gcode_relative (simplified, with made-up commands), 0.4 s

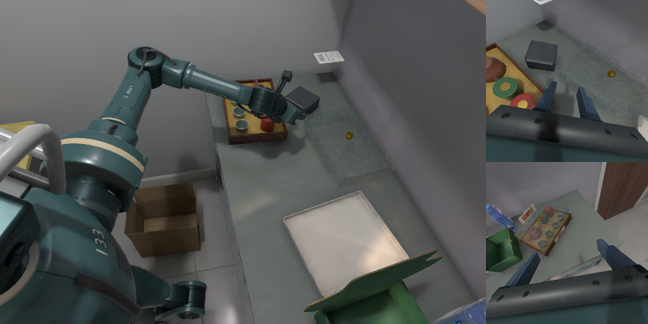R 455 -351 934, 77 2 -63, 3 -100 1, 110. L 464 622 802, 54 54 -65, 70 -71 0, 40. Base. Camera 333 -112 1479, -2 61 -79, 100 7 2

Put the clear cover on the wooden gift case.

T2 G91 G1 X97.3 Y-15.9 Z-3.9 A1.2 B-1.4 C-7.1 S39.7
